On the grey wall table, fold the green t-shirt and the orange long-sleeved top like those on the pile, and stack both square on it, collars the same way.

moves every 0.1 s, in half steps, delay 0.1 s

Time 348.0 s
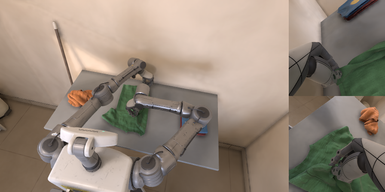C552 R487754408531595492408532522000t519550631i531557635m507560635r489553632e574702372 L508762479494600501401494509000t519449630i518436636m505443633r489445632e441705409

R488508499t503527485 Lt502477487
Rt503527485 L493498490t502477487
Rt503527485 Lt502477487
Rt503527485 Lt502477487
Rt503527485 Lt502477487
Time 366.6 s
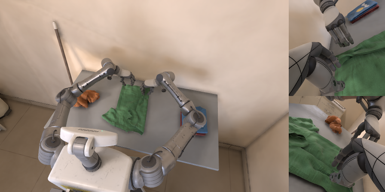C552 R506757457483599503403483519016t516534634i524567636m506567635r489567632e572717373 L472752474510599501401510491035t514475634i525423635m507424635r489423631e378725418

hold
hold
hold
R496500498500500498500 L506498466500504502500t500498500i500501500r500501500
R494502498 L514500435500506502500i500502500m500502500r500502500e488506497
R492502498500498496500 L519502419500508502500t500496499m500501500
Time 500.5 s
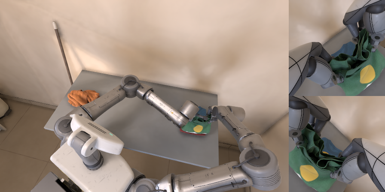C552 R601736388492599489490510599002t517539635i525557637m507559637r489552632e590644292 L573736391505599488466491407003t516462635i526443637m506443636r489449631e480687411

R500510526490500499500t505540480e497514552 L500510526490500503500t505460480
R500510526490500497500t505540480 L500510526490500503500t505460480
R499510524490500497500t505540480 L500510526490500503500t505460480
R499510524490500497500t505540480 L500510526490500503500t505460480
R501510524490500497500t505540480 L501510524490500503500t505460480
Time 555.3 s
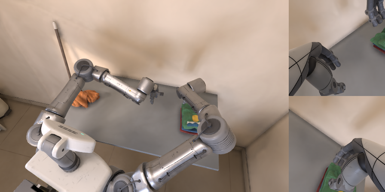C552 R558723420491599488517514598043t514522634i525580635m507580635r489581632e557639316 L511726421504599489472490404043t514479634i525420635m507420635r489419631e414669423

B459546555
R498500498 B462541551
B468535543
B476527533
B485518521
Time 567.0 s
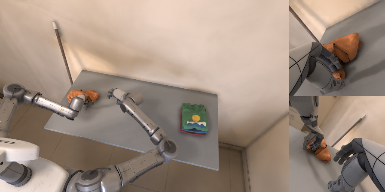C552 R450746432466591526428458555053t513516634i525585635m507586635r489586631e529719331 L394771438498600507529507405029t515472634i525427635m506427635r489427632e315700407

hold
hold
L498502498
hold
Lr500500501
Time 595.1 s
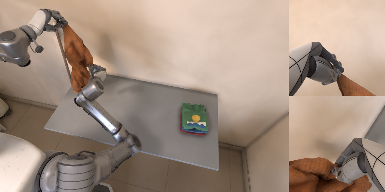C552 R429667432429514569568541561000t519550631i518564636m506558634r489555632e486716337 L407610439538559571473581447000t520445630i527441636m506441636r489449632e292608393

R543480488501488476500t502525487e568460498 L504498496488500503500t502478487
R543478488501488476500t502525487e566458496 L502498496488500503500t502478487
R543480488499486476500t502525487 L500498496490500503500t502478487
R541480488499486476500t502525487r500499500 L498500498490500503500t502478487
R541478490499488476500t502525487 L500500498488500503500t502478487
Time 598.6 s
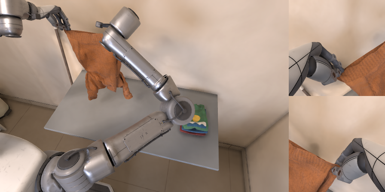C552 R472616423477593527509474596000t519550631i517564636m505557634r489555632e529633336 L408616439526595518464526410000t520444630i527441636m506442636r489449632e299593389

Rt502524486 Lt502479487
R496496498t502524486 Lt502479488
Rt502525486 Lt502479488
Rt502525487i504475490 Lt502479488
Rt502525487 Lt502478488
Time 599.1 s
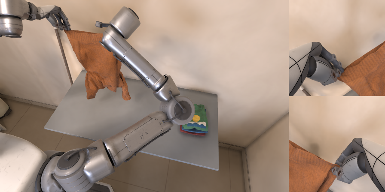C552 R472616424477593527509474596000t519550631i517564636m505557634r489555632e529633337 L408616439526595518464526410000t520445630i527441636m506442636r489449632e299593389

Rt502525487 Lt502478488
Rt502525487 Lt502478487
Rt502525486 Lt502479487i493521490
Rt502525486 Lt502478487
Rt502525486 Lt502479487
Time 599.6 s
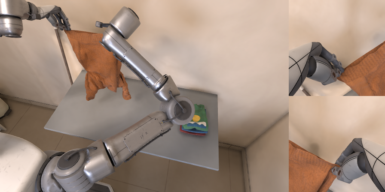C552 R472616424477593527509474596000t519550631i517564636m505557634r489555632e529633337 L408616439526595518464526410000t520444630i528442636m506442636r489449632e299593389

Rt502525486 Lt502479488
Rt502525486 Lt502479488i492519491
Rt502525486 Lt502479488
Rt502525486 Lt502479488
Rt502525486 Lt502479487i494522490
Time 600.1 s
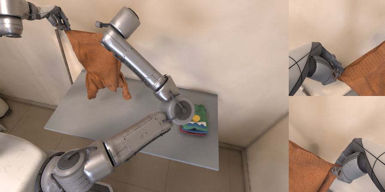C552 R472616424477593527509474596000t519550631i517564636m505557634r489555632e529633337 L408616439526595518464526410000t520444630i527440636m506442636r489449632e299593389

Rt502525486 Lt502478488
Rt502525486 Lt502478487
Rt502525486 Lt502478487
Rt502525486 Lt502478487
Rt502525486 Lt502478487
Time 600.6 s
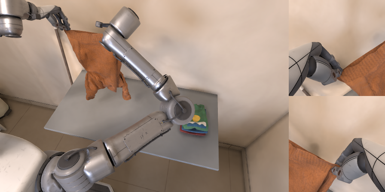C552 R472616424477593527509474596000t519550631i517564636m505557634r489555632e529633337 L408616439526595518464526410000t520445630i523438637m506442636r489449632e299593389

Rt502525486 Lt502478487
Rt502525486 Lt502478487
Rt502525486 Lt502478487
Rt502525486 Lt502478487
Rt502525486 Lt502478487
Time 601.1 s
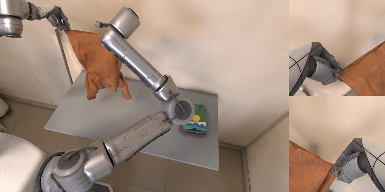C552 R472616424477593527509474596000t519550631i517564636m505557634r489555632e529633337 L408616439526595518464526410000t520445630i523438637m506442636r489449632e299593389

Rt502525486 Lt502478487
Rt502525486 Lt502478487
Rt502525486 Lt502478487
Rt502525486 Lt502478487
Rt502525486 Lt502478487
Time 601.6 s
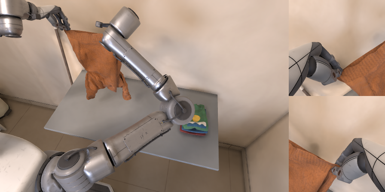C552 R472616424477593527509474596000t519550631i517564636m505557634r489555632e529633337 L408616439526595518464526410000t520445630i523438637m506442636r489449632e299593389

Rt502525486 Lt502478487
Rt502525486 Lt502478487
Rt502525486 Lt502478487
Rt502525486 Lt502478487
Rt502525486 Lt502478487
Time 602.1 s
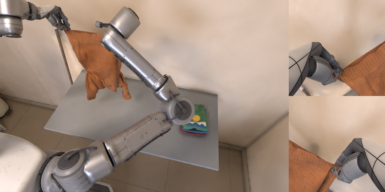C552 R472616424477593527509474596000t519550631i517564636m505557634r489555632e529633337 L408616439526595518464526410000t520445630i523438637m506442636r489449632e299593389

Rt502525486 Lt502478487
R500490508t502525486 L500488508t502478487e510494501
R509456549t502525486 L509454549t502478487e536486506
R514450567t502525486 L514452567t502478487e545490513
R500550500t502525486 L498552502t502478487e495522512
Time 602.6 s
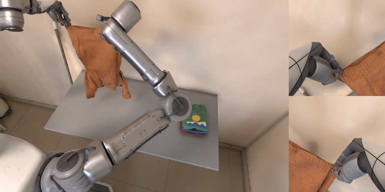C552 R474609431476593527509474596000t519550631i517564636m505557634r489554632e525629342 L410609447525595517464526410000t520445630i523438637m506442636r489449632e304591390

R481654419t502525486 L479654421t502478487
R489570447t502525486 L487568447t502478487
R512396543t502525486 L510396541500500500500t502478487
R511390557t502525486 L511392557t502478487m500512493
R487552477t502525486 L489554475t502478487e484514501
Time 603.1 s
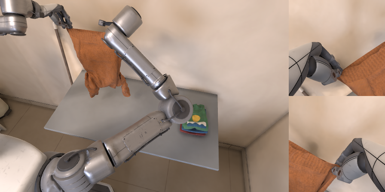C552 R474611431476593527509474596000t519550631i517564636m505557634r489554632e526631341 L410611446525595518464526410000t520445630i523438637m506442636r489449632e304592390

R480632429t502525486 L478632429t502478487e450542501
R499502488t502525486 L497502488t502478487e498502500
R516366563t502525486 L516366563t502478487e558458501
R502444526t502525486 L504444526t502478487e526482502
R480614437t502525486 L480616437t502478487e460542506
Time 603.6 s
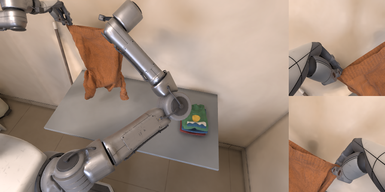C552 R473613431476593527509474596000t519550631i517564636m505557634r489554632e526631341 L410613446525595517464526410000t520445630i523438637m506442636r489449632e303591390

R482612429t502525486 L480614429t502478487e456542503
R500470496t502525486 L500468496t502478487e508490498
R510404537t502525486 L510404537t502478487
R504444530t502525486 L504444528t502478487
Rt502525486 Lt502478487
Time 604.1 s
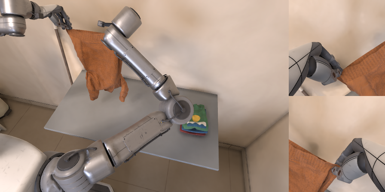C552 R473616427476593527509474596000t519550631i517564636m505557634r489554632e528634338 L410616443525595518465526410000t520445630i523438637m506442636r489449632e301592389

Rt502525486 Lt502478487
Rt502525486 Lt502478487
Rt502525486 L496496492t502478487
Rt502525486 Lt502478487
Rt502525486 Lt502478487
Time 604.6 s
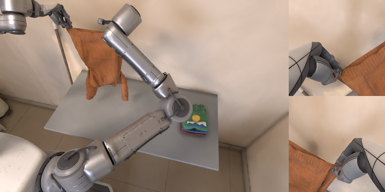C552 R473616428477593527509474596000t519550631i517564636m505557634r489554632e528633339 L409615443525595518465526410000t520445630i523438637m506442636r489449632e301592389

Rt502525486 L498500502t502478487
R498500502t502525486 L498500502t502478487
Rt502525486 L498500500t502478487
Rt502525486 Lt502478487
Rt502525486 Lt502478487
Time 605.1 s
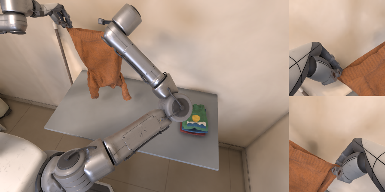C552 R473616429477593527509474596000t519550631i517564636m505557634r489554632e528633339 L410616444525595518465526410000t520445630i523438637m506442636r489449632e301592390

Rt502525486 Lt502478487
Rt502525486 Lt502478487
Rt502525486 Lt502478487
Rt502525486 Lt502478487 B498499500
Rt502525486 Lt502478487 B491495500
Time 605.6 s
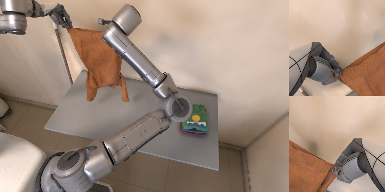C552 R473616429477593527509474596000t519550631i517564636m505557634r489554632e528633339 L410616444525595518465526410000t520445630i523438637m506442636r489449632e301592390

Rt502525486 Lt502478487 B478487501
Rt502525486 Lt502478487 B465480501
Rt502525486 Lt502478487 B455474502
Rt502525486 Lt502478487 B450471501
Rt502525486 Lt502478487 B450471501
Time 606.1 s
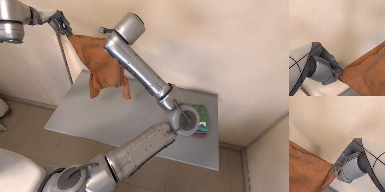C552 R477616411477593527508474596000t519550631i517564636m505557634r489554632e532633324 L413616427525595518465526410000t520445630i523438637m506442636r489449632e305592374

Rt502525486 Lt502478487 B455474501
Rt502525486 Lt502478487 B464479501
Rt502525486 Lt502478487 B476486501
Rt502525486 Lt502478487 B489494501
Rt502525486 Lt502478487
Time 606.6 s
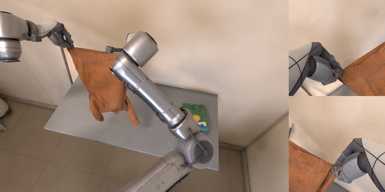C552 R484616390476593527508474596000t519550631i517564636m505557634r489554632e538634302 L421616405525595518465526410000t520445630i523438637m506442636r489449632e312593350

Rt502525486 Lt502478487
Rt502525486 Lt502478487
Rt502525486 Lt502478487
Rt502525486 Lt502478487
Rt502525486 Lt502478487
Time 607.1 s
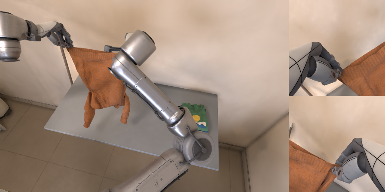C552 R483616391476593527508474596000t519550631i517564636m505557634r489554632e539633301 L420616405525595518465526410000t520445630i523438637m506442636r489449632e312592350

Rt502525486 Lt502478487
Rt502525486 Lt502478487
Rt502525486 Lt502478487
Rt502525486 Lt502478487
R496496492t502525486 L496496492t502478487
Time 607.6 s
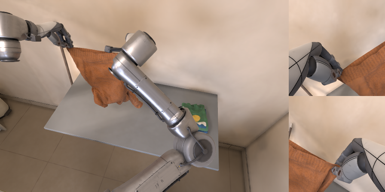C552 R483616391476593527508474596000t519550631i517564636m505557634r489554632e539634301 L420616406525595518465526410000t520445630i523438637m506442636r489449632e312592350

R490498473496500500500t502525486 L490498473496500500500t502478487
R481502455490502497500t502525486 L481500455492500502500t502478487
R475502444488502497500t502525486 L475502444488500503500t502478487
R473502442488500497500t502525486 L473504442488502503500t502478487
R475502444488500497500t502525486 L473504444488502501500t502478487
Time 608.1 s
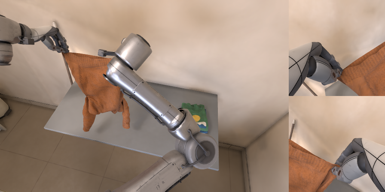C552 R480617382478595522509480598000t519550631i517564636m505557634r489554632e539632300 L416617397524596512465520408000t520445630i523438637m506442636r489449632e309591348

R475504444486500497500t502525486 L475504446486500501500t502478487
R475504444486500497500t502525486 L477504447486500503500t502478487e481490483
R475504444486502497500t502525486 L477504445486502503500t502478487e483488481
R473506444484502499500t502525486 L473506442486502505500t502478487
R471508442480500501500t502525486e500474492 L471510442482500507500t502478487
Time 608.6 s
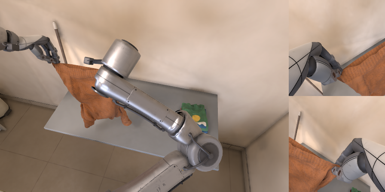C552 R474619367480597511510491599000t519550631i517564636m505557634r489554632e540627298 L410618382523597500464509407000t520445630i523438637m506442636r489449632e302589343

R469512444478498503500t502525486e503464482 L469514444480500507500t502478487
R469512444478500503500t502525486e501466486 L469514444479500509500t502478487
R469514444478500503500t502525486 L469514444481500509500t502478487
R471516446480500501500t502525486e498476492 L471514446481500509500t502478487
R478526463486498501500t502525486e503478482 L480526463486500507500t502478487
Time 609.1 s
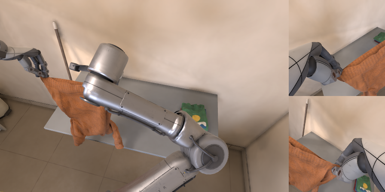C552 R465623351479597491510511599000t519550631i517564636m505557634r489554632e541618293 L402623366516597482464489407000t520445630i523438637m506442636r489449632e296587338

R491536479490500501500t502525486e509498482 L491538481490500503500t502478487
R498544492494500502500t502525486e509516490 L498544492494500502500t502478487
R500544496494500502500t502525486 L500544496496502502500t502478487
R500528496t502525486 L500528496t502478487
Rt502525486 Lt502478487
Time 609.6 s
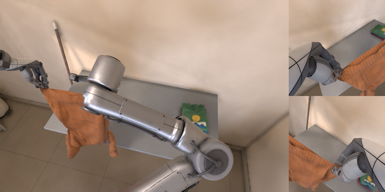C552 R464633348478596485509518598000t519550631i517564636m505557634r489554632e543620290 L401633363513596477464483408000t520445630i523438637m506442636r489449632e295591339

Rt502525486 Lt502478487
Rt502525486 Lt502478487
R498498496t502525486 Lt502478487
Rt502525486 Lt502478487
Rt502525486 Lt502478487
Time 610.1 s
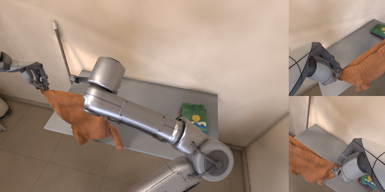C552 R464633348478596485509517598000t519550631i517564636m505557634r489554632e543620290 L401633363514596477464483408000t520445630i523438637m506442636r489449632e295591339

R500500498t502525486 L500498498t502478487
R500498496t502525486 Lt502478487
Rt502525486 Lt502478487
Rt502525486 Lt502478487
Rt502525486 Lt502478487
